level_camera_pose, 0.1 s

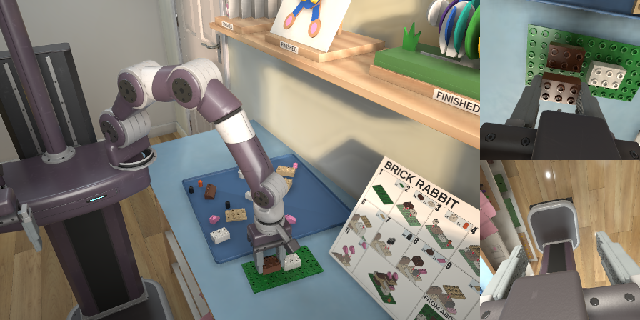R -463 482 486, 0 100 0, -90 0 -43, 94. L 41 686 623, 0 100 0, 95 0 32, 46. Base. Camera 742, -2 52 85, 100 5 0
R384621371500600500410500457094 L510671406500600500595500532046 B500500500

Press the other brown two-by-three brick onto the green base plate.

L511675406500600500595500532036
